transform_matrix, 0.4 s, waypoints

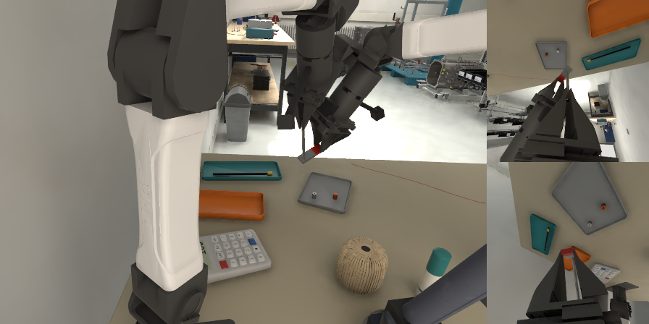R 406 -39 132, 20 41 -89, -85 -39 -37, 19. L 329 42 216, 47 -28 -84, 66 74 13, 5. Camera -204 250 425, 87 -16 -47, -16 -99 3
right matrix: 0.494 -0.846 0.198 0.406 -0.826 -0.386 0.412 -0.039 -0.272 -0.367 -0.889 0.132; gripper: 0.019
left matrix: -0.587 0.661 0.467 0.329 0.614 0.740 -0.276 0.042 -0.528 0.125 -0.840 0.216; gripper: 0.005

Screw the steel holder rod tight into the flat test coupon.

right matrix: 0.492 -0.847 0.200 0.406 -0.828 -0.385 0.408 -0.039 -0.268 -0.367 -0.891 0.132; gripper: 0.009
left matrix: 0.150 0.868 0.473 0.330 0.963 -0.019 -0.269 0.042 -0.225 0.496 -0.839 0.217; gripper: 0.000
